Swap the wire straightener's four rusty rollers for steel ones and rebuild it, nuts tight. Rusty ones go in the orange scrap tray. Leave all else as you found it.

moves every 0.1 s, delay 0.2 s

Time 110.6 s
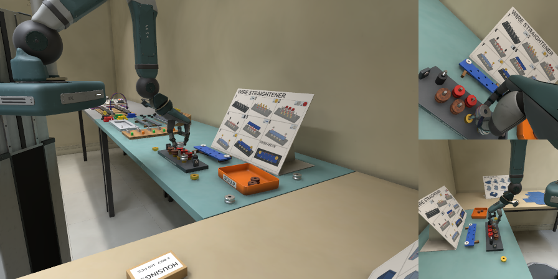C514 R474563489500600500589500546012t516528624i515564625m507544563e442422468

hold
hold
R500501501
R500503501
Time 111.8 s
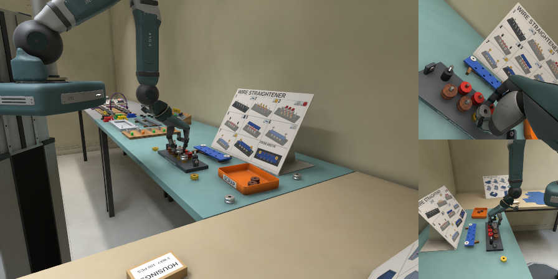C514 R474568490500600500588500547012t515528624i515564625m507544563e446427471

R500505500
R500506500
R500506500
R500504500
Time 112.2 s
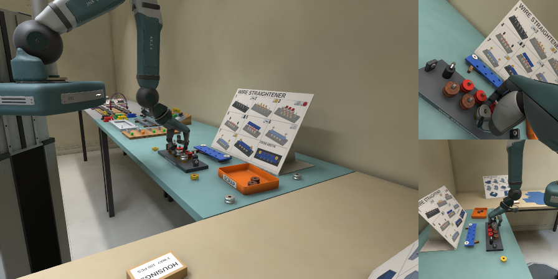C514 R473571490500600500588500547012t515528624i515565625m507544563e447429472

hold
hold
Rt501509498i501491497
Rt500503500i500497500
Rt500499500i500501500
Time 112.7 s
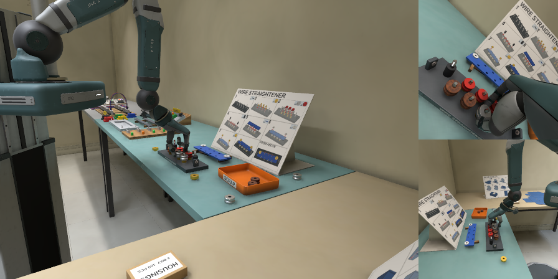C514 R473572490500600500588500547012t515528624i515565625m507544563e448431473

R500498500t500497500i500503500
R500490500
R498482501500499500500
R492480510500494497500t501500500i500502500m500499503
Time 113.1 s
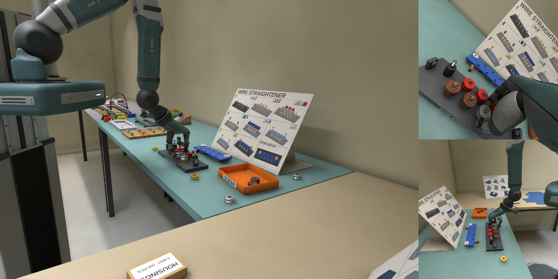C514 R473572490500600500588500547015t515526624i515567625m507544562e448431472

R486486518499490496500t501500500m500499507
R486497519499490496500m500498507
R489506515500492497500m499500506
R494507508t499500500m499500503
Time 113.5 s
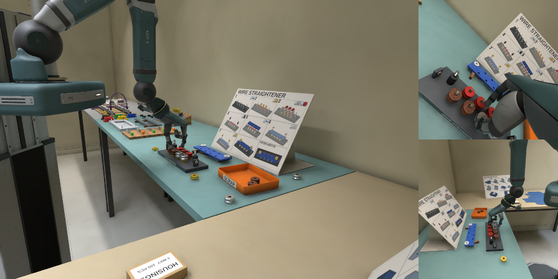C514 R471565494503600499584498554017t515525624i515569625m507543566e443425473

Rm500500502
Rm500500502
Rm500500502
hold
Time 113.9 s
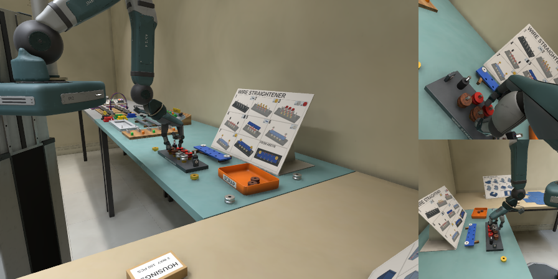C514 R468567498506600499580495559017t515524624i515570625m506543571e442427477

R500503500m500501502
R500507500
R501510500
R501511500
R499510501
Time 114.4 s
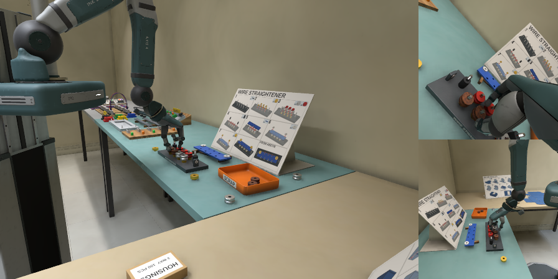C514 R468568498506600499580496559017t515524624i515570625m506543574e443428478

R499508501500499499500
R499504501
R499502501500500500500
hold
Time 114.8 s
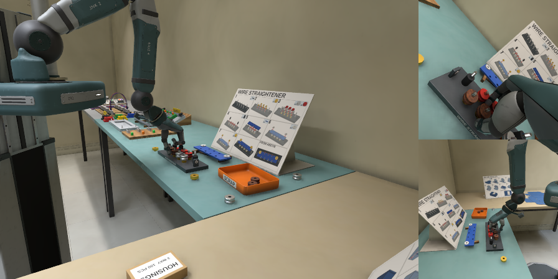C514 R468572498507600500580495560017t515524624i515569625m506543574e446433479

hold
Rt501504500
Rt500504500
Rt500504500
Rt500504500
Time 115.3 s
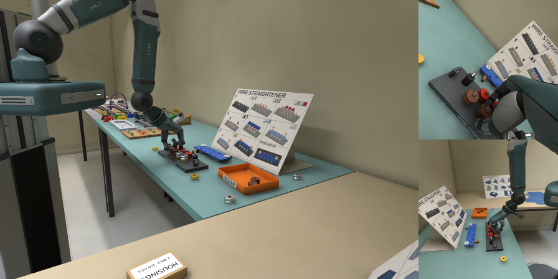C514 R468572498507600500580495560016t515525624i515569625m506543574e446433479

hold
Rt501507498i502492498m500500499
Rt502515495i503482495m500500497
Rt502523492i504476492
R500500501t502522492m500500497
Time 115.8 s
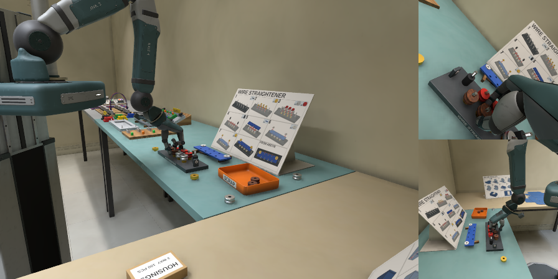C514 R468572498507600500580495560012t515529624i515569625m506543574e446433480

R500499501t502522492m500500497
R500497501m500500497
R500494501m500500497
R500490501
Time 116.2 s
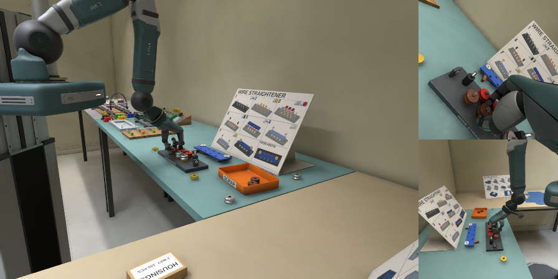C514 R468572498506600500580495560010t515530624i515566625m507543570e446433479

R500486501m500500497
R500483500
R500481500m500500497
R500478500
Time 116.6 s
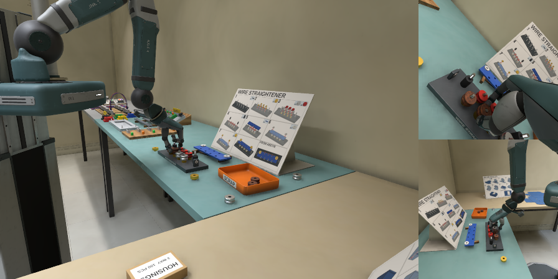C514 R468570498506600500580495560010t515530624i515566625m507544567e444430478

R499484500
R499496500t503522492m500501499
hold
R500502500
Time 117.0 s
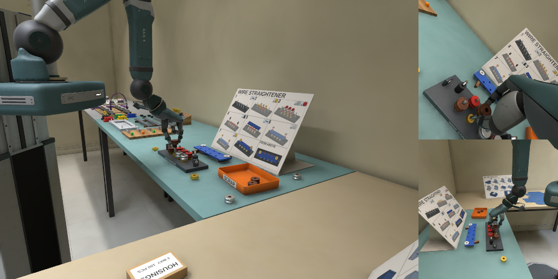C514 R468562498507600500580495560010t515530624i515567625m507544564e439423475

R501500499t502520493i503480494m500501499
R505494497500501500500t501518494i502482495
R511489493500503500500t501516495i502484496
R522492484500507501500t501514496i502485496
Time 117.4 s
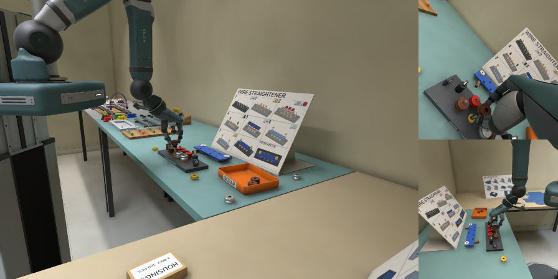C514 R468563498506600500580495560010t516530624i515567625m507545563e440423475

R534496477499510501500t501513496i503486496
R541499472499511501500i502487496
R544500470499512500500t500512497
R544500469500512500500
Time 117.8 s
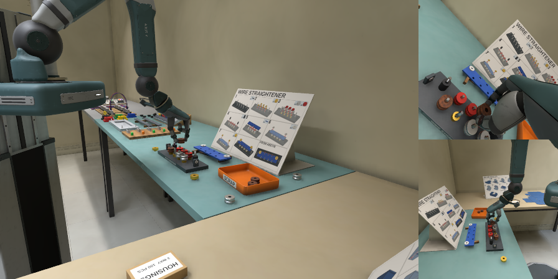C514 R474560494506600499584496554011t516530624i515567625m507545562e441421469

R544499469500511501500i502488497
R545499468499510501500
R545500468499510501500i502489497
R544500468500509500500
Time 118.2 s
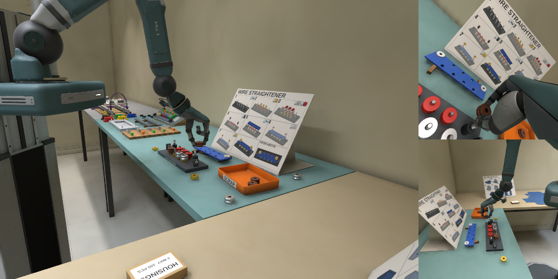C514 R495560480504600497593498537012t516529624i515567625m507545562e446422460

R544499469500509500500
R543501469499508500500t500512496
R542504470499507501500
R534514475500506501500
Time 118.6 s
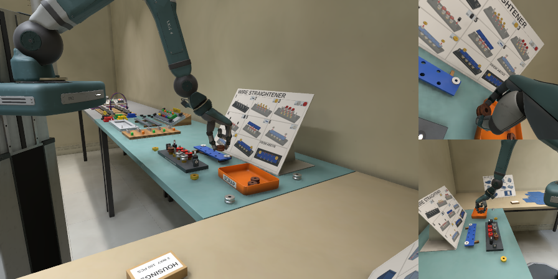C514 R513560467502600497597499523012t516530624i515567625m507545562e452426452

R524525481500504500500
R513531489
R505532496
R501525499500500499500
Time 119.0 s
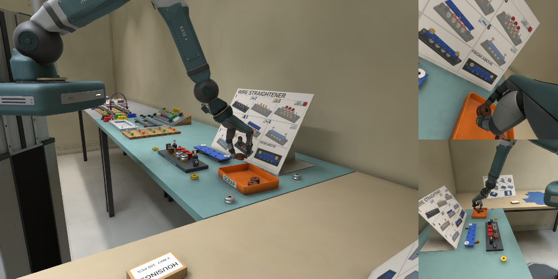C514 R528566457500600496599501515011t515530624i515567625m507545562e459435447

R499518499t500508498i501492498
R499509499t500503499i500497499
Rt500499500i500501500
Rt500497500i500503500
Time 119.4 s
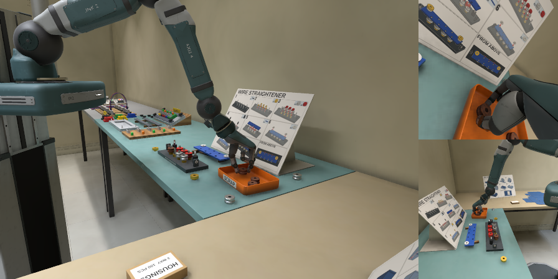C514 R529576456500600496599500515011t515530624i515567625m507545562e464444447

hold
Ri500501500
Rt500497500i500499500m500499503
R500498500t500496500i500501500m500498507
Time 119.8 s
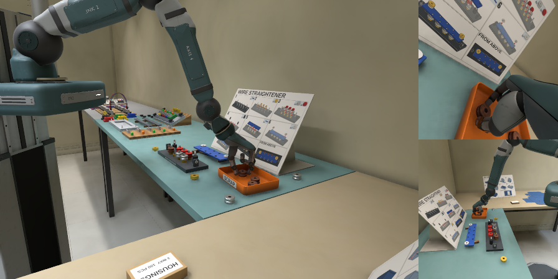C514 R529578456501600496599500515016t515527624i515570625m507545562e464445447

R500491500m500498508
R500483500m500499507
R500472498500501500500t500498500m500500505
R498466494t500495501i500504501m500500502
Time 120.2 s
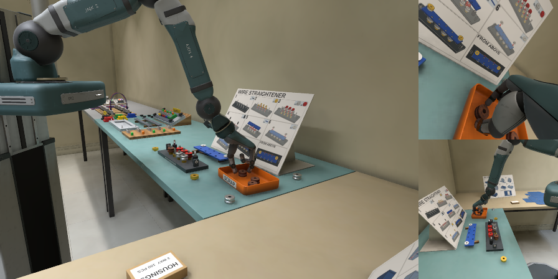C514 R529575456501600496599500515019t515523624i515571625m507543570e463444446

R495467483501504500500m500501502
R492474470501507500500i500503500
R489485459501510501500t500499500
R486495452501511501500
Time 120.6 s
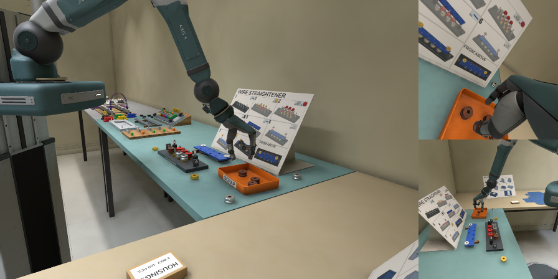C514 R527562451501600496599499510025t515519625i515575626m507543573e458433444

R485500449501512500500
R486500448501513500500
R486500448501513500500
R486503450501512500500
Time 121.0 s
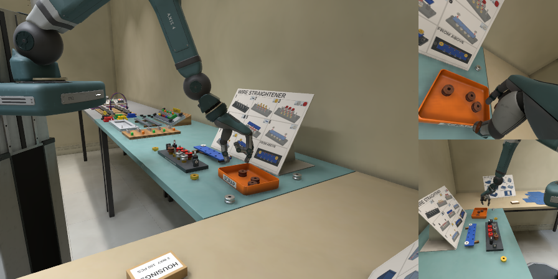C514 R521560431500600498600500493026t515519625i515575625m507544574e454428435

R488513458501510500500
R491523468500507500500
R495525481500504500500
R498521492
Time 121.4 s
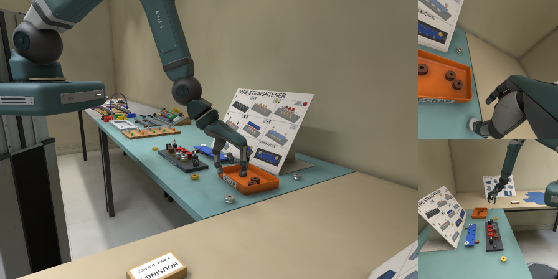C514 R516563413500600500597500477026t515519625i515575625m507544574e453428425

R499512498
hold
hold
hold
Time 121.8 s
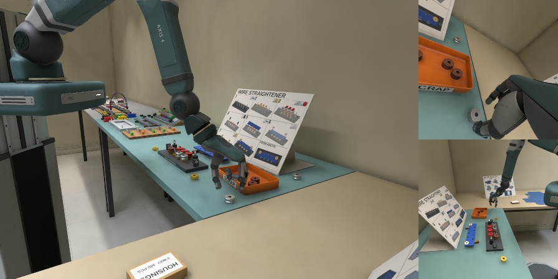C514 R515570410500600500597500475026t515519625i515575625m507544574e457435421

hold
R501508501t500502500
R502516501t500506499i500496499m500500499
R502519501t500501500i501500500m499500500
R501517501t500505499i500495500
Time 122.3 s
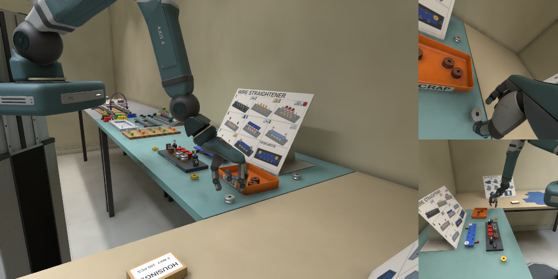C514 R515572410500600500597500475025t515520625i515575625m507544574e457436421

R500510501t500498500i500500501m500500501
R500504500
hold
hold
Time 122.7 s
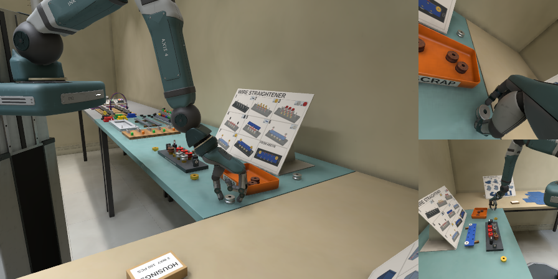C514 R516578410500600500597500475021t515522624i515573625m506544574e460442421

R499499501
Rt500504501i500494500
hold
Rt500505500i500494500
Rt500506500i500493500
